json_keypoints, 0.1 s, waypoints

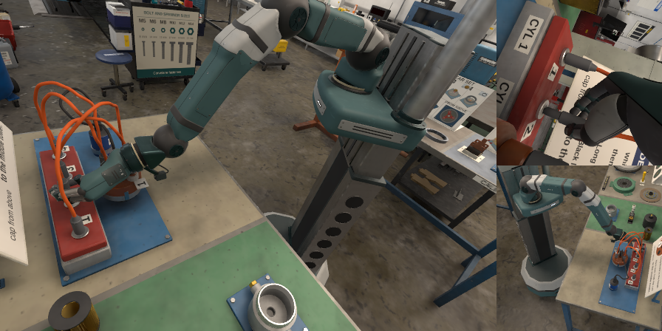R 689 450 948, 90 -3 -44, 5 100 5, 12, tips 14 32 124, 21 59 125, 4 59 126. Base. Camera 356 800 1403, -6 -77 -63, -97 -10 21
{"arm": {"points": [581.4, 453.9, 1001.2, 688.2, 434.2, 947.7, 689.9, 466.6, 949.1], "thumb": [14.5, 32.0, 124.0], "index": [20.8, 59.5, 125.5], "middle": [4.3, 59.4, 125.6]}, "base": [0.0, 0.0, 0.000]}

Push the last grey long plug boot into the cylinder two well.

{"arm": {"points": [577.8, 451.1, 1003.7, 684.8, 437.8, 949.9, 685.8, 458.2, 950.9], "thumb": [17.8, 56.0, 114.9], "index": [20.0, 43.7, 119.5], "middle": [4.7, 51.2, 122.3]}, "base": [-0.1, 0.0, 0.000]}
